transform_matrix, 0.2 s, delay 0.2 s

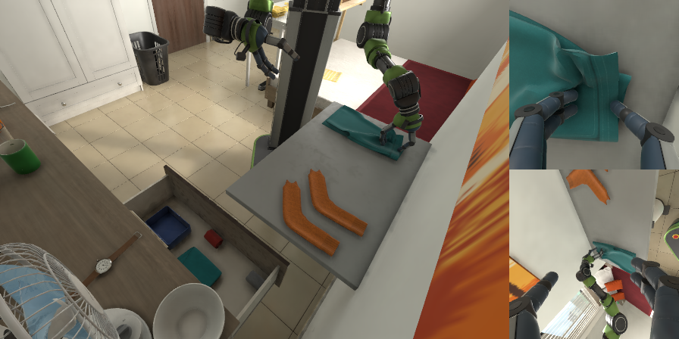R 565 -153 1158, 11 81 -57, -56 -42 -71, 105, tips 0 -61 146, 12 60 147, -12 60 147. L 527 327 870, 0 0 -100, 58 82 0, 46, tips 0 32 146, 12 -31 146, -12 -31 147. Base. Camera 1318 -200 1487, -68 -1 -73, -8 99 7
right matrix: 0.818 -0.564 0.114 0.565 -0.402 -0.420 0.814 -0.153 -0.411 -0.711 -0.570 1.158; gripper: 0.105; thumb: 0.000 -0.061 0.146; index: 0.012 0.060 0.147; middle: -0.012 0.060 0.147
left matrix: -0.818 0.575 0.003 0.527 0.575 0.818 0.000 0.327 -0.002 0.001 -1.000 0.870; gripper: 0.046; thumb: 0.000 0.032 0.146; index: 0.012 -0.031 0.146; middle: -0.012 -0.031 0.147
base: 0.000 0.000 0.000

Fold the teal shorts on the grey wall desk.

right thumb: 0.000 -0.062 0.146; index: 0.012 0.061 0.147; middle: -0.012 0.061 0.147
left matrix: -0.818 0.576 0.000 0.525 0.576 0.818 -0.001 0.324 -0.001 -0.001 -1.000 0.867; gripper: 0.032; thumb: 0.000 0.024 0.146; index: 0.012 -0.024 0.146; middle: -0.012 -0.024 0.147
